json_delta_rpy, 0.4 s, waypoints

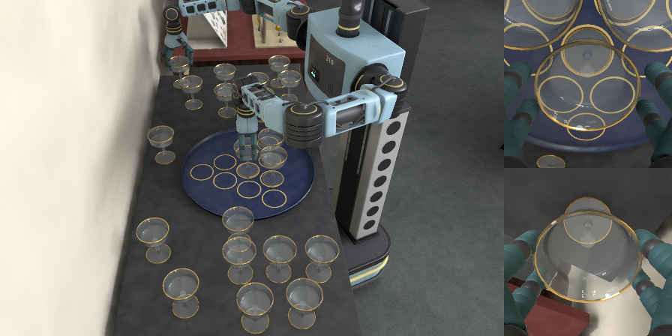R 412 -618 112, 0 0 -100, 99 16 0, 70, tips 19 -43 131, 19 43 132, -19 44 132, -19 -44 132. L 368 -23 112, 0 0 -100, 35 94 0, 91, tips 19 54 131, 19 -54 131, -19 -53 131, -19 53 131. Base. Camera 803 1015 1080, -29 -67 -69, -91 41 -1

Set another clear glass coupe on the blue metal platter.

{"right": {"position": {"x": -1.4, "y": 19.3, "z": 90.0}, "grip": 0.49, "thumb": {"thumb_x": -0.2, "thumb_y": 7.8, "thumb_z": 0.0}, "index": {"index_x": 0.0, "index_y": -11.7, "index_z": -0.2}, "middle": {"middle_x": 0.0, "middle_y": -14.5, "middle_z": -0.3}, "ring": {"ring_x": 0.0, "ring_y": 13.8, "ring_z": -0.2}}, "left": {"position": {"x": 5.2, "y": 27.2, "z": 46.7}, "rotation": {"roll": 0.0, "pitch": 0.0, "yaw": 1.5}, "grip": 0.82, "thumb": {"thumb_x": 0.0, "thumb_y": -0.1, "thumb_z": 0.0}, "middle": {"middle_x": 0.0, "middle_y": 0.1, "middle_z": 0.0}, "ring": {"ring_x": 0.0, "ring_y": 0.0, "ring_z": -0.1}}, "base": {"forward": 0.0, "left": 0.1, "turn_left": 0.0}}
